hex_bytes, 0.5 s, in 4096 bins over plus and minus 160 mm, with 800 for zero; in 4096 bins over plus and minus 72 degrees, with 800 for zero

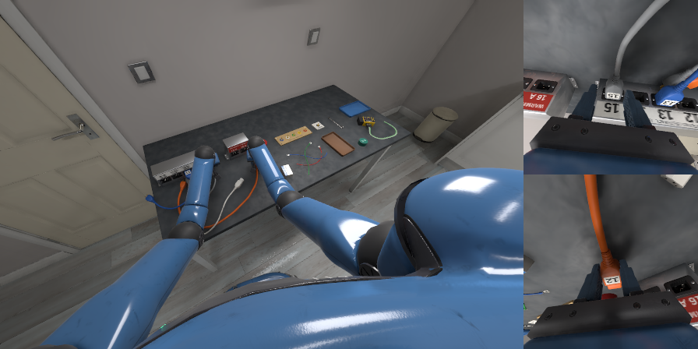R -28 746 632, -1 94 34, -100 0 -3, 33. L -267 702 576, -19 86 47, -92 1 -40, 48. Camera 779, 0 81 59, 100 0 0

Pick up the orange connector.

A5D6067D88697FC93F7DA95C6826639457E59A96CA
